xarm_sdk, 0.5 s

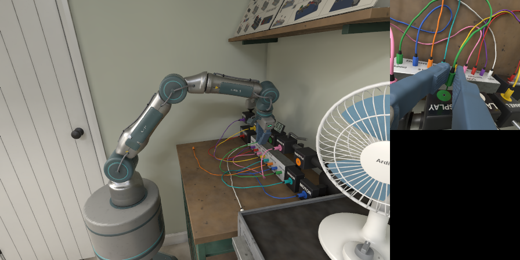R 673 5 151, 3 26 -96, -2 96 26, 11. Base. Camera 268 -860 568, 11 93 -35, 99 -14 -7
arm.set_servo_cartesian([672.7, 5.4, 150.6, 164.8, 1.7, -179.3])
arm.set_gripper_position(102)
base.move(0.0, 0.0, 0.0)

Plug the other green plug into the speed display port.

arm.set_servo_cartesian([681.1, 4.2, 152.6, 165.3, 1.2, -178.8])
arm.set_gripper_position(78)
